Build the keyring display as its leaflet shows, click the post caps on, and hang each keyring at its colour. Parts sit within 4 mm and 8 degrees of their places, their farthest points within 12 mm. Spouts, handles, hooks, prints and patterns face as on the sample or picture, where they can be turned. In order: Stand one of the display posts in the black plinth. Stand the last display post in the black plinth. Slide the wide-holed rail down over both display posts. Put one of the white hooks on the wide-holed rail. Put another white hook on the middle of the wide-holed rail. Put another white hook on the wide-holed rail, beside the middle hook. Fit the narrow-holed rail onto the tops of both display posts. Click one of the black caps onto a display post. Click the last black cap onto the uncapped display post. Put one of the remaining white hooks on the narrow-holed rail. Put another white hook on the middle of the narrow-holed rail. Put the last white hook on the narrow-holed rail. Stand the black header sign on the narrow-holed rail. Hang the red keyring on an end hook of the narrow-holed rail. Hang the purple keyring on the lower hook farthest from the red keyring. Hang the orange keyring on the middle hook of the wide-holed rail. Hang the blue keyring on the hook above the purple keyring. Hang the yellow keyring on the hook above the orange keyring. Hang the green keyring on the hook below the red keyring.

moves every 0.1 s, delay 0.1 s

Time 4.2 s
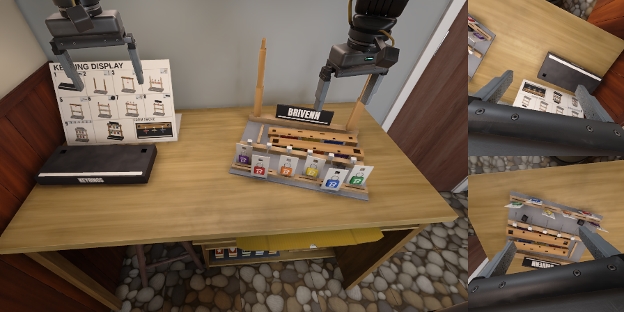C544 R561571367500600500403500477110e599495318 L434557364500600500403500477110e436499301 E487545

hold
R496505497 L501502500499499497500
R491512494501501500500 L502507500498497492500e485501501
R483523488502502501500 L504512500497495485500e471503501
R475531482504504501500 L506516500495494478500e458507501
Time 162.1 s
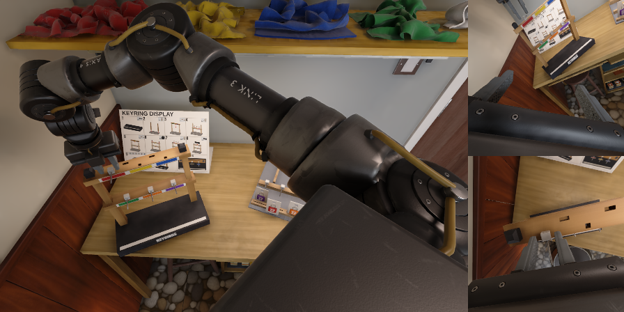C545 R411621359491598519592500539030e474534346 L424639261488530595571569487110e438626132 E455546

R532466498500502500500e530469517
R550471502500503501500e545466526
R564479507499506501500e557470531
R572486509499508502500e563477532
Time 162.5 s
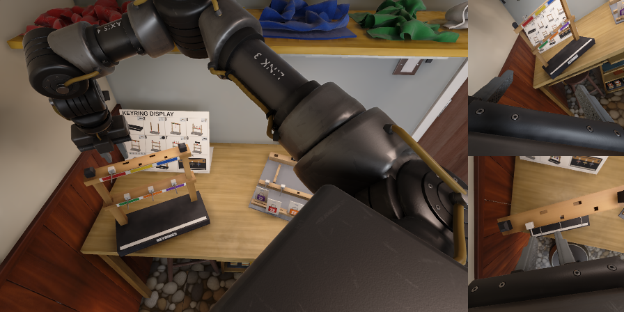C545 R424608359491598520593501537030e485523352 L424639261488530595571569487110e438626132 E455546

R575494510499510502500e567488532
R574498510499511503503e569494529
R573501511498512503500
R574504511498513503500
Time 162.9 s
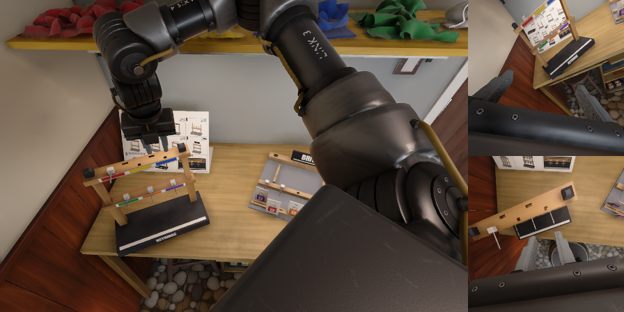C545 R452606362490597520597505524033e509516364 L424639261488530595571569487110e438626132 E455546

R574507512498513503500
R574510512498513502500
R573513513498513502500e572515507
R571517513498512501500
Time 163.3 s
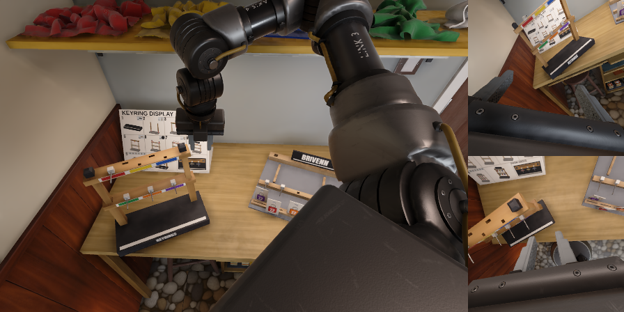C545 R480608367489597520599510507033e538519371 L424638261488530595571569487110e438626132 E455546

R569521514499512500500
R567526514499511499500
R564534515499511498500
R561541516499510498500
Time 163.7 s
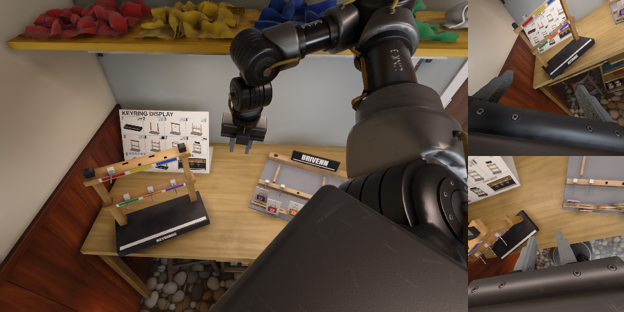C545 R506617373491598519599511492033e565529371 L424639261488530595571569487110e438626132 E455546

R555547517499510497500
R549552518500509497500
R543556519500508496500e525533491
R538559521501507496500e518532493
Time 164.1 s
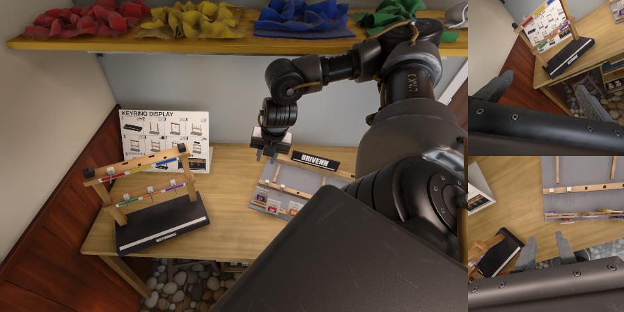C545 R526636380497598519598507479033e583543367 L424639261488530595571570487110e438626132 E455546

R535561522501506496500e509528496
R532562523501506497500e501526498
R530564523500506497500e494525502
R526564523501506498500e487525505
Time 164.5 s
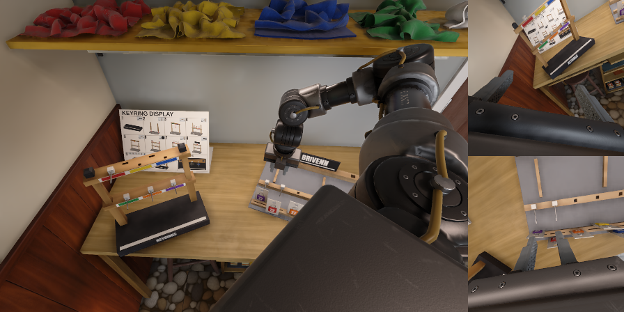C545 R540659388504598519596502471033e587554366 L424639261488530595571569487110e438626132 E455546

R522561521501505499500e481524507
R517555519501504499500e480527506
R511543514e485525503
R506532510501502500500
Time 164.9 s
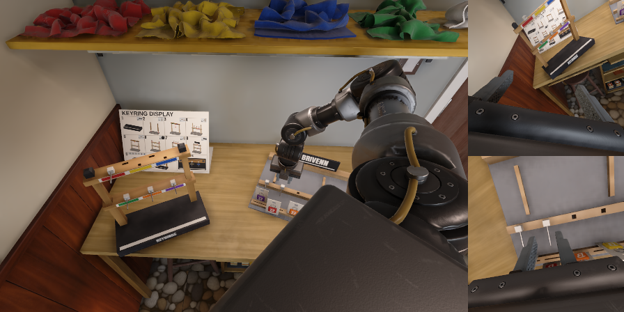C545 R549682396508598519594499465033e581564367 L424639261488530595571569487110e438626132 E455546

R501517505
hold
hold
hold
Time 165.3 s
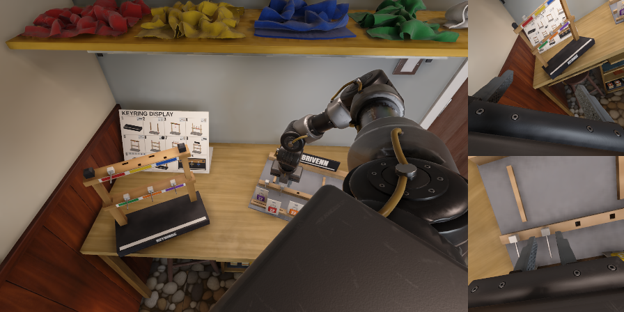C545 R550688398508598520593500463033e577570368 L424639261488530595571569487110e438626132 E455546

hold
hold
R500506501
R501511502
R501515502
